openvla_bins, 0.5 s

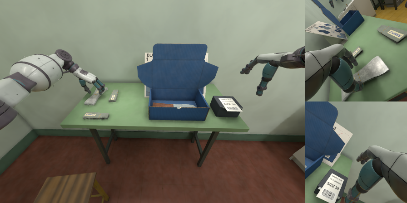R 461 -97 541, 1 61 79, 4 -79 61, 119, tips 21 -14 152, 30 130 154, 6 130 154. L -397 -69 803, 4 69 72, -100 -3 8, 59, tips 21 -19 153, 30 -98 155, 6 -97 155. Base. Head 2 37. Camera 1253, 0 -80 -60

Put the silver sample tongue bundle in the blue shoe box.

128 128 128 128 128 128 255 128 128 128 128 128 128 128 128 128 127 134 132 128 130 129 124 128 128 128 128 128 128 128 128 128 128 128 128 128 128
